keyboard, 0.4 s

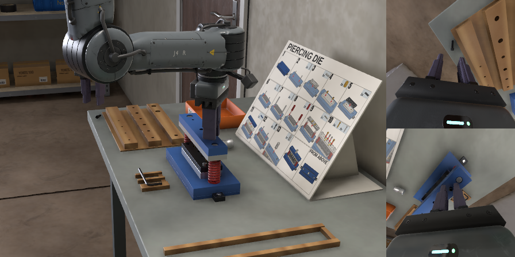R 47 468 1215, 0 100 0, -32 0 -95, 18. L -290 541 1662, 0 100 0, 91 0 -42, 36. Base. Camera 605, 0 35 94, 100 -1 0

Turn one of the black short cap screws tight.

R> q49
